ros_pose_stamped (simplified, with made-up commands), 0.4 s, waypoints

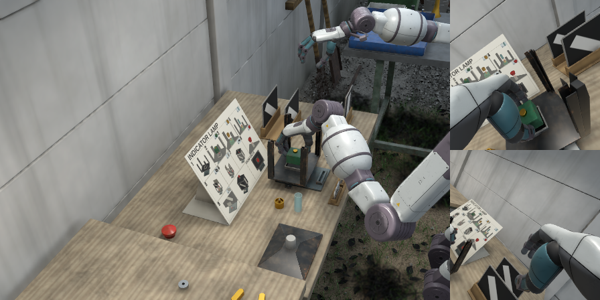R 693 -355 1097, 39 18 -90, 82 38 43, 53, tips 22 22 153, 33 94 155, 9 95 154. L 653 -29 867, 3 -1 -100, -100 0 -3, 50, tips 22 -21 153, 34 -92 154, 9 -92 154. Base. Camera 170 1526 2029, 37 -73 -57, -91 -41 -6
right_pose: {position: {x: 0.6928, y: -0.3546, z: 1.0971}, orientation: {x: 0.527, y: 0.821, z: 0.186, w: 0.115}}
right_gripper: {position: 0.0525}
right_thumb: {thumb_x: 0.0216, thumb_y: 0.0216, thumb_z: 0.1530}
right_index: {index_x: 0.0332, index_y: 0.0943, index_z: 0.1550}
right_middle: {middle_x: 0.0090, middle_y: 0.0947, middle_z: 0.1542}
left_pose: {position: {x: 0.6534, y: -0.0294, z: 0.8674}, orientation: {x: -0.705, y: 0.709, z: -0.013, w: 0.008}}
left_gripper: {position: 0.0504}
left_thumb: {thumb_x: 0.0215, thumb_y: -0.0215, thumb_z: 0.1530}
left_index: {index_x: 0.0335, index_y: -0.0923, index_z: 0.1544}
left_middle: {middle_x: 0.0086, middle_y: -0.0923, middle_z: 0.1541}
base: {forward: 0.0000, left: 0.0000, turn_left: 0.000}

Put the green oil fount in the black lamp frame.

right_pose: {position: {x: 0.6918, y: -0.3549, z: 1.0973}, orientation: {x: 0.527, y: 0.821, z: 0.186, w: 0.115}}
right_gripper: {position: 0.0529}
right_thumb: {thumb_x: 0.0218, thumb_y: 0.0212, thumb_z: 0.1531}
right_index: {index_x: 0.0332, index_y: 0.0945, index_z: 0.1550}
right_middle: {middle_x: 0.0090, middle_y: 0.0951, middle_z: 0.1546}
left_pose: {position: {x: 0.6535, y: -0.0282, z: 0.8617}, orientation: {x: -0.705, y: 0.709, z: -0.013, w: 0.008}}
left_gripper: {position: 0.0359}
left_thumb: {thumb_x: 0.0234, thumb_y: -0.0430, thumb_z: 0.1491}
left_index: {index_x: 0.0327, index_y: -0.0815, index_z: 0.1526}
left_middle: {middle_x: 0.0082, middle_y: -0.0817, middle_z: 0.1512}
base: {forward: 0.0001, left: -0.0002, turn_left: 0.000}
